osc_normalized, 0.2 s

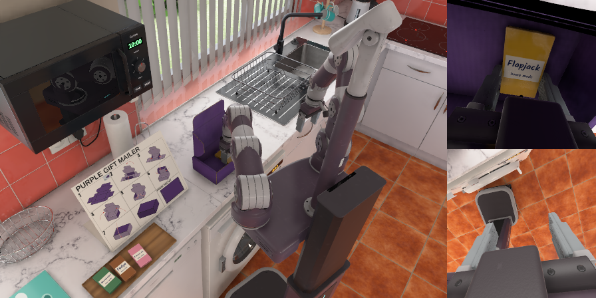R 275 -313 1181, 7 -2 -100, -1 -100 1, 80. L 510 -84 930, 0 0 -100, 20 -98 0, 57. Base. Camera -424 696 2137, 57 -45 -69, -61 -79 2

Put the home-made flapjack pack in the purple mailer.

[0.000, 0.000, 0.000, 0.000, 0.000, 0.000, -0.70, 0.000, 0.000, 0.000, -0.001, 0.004, -0.001, -0.54, 0.000, 0.000, 0.000]
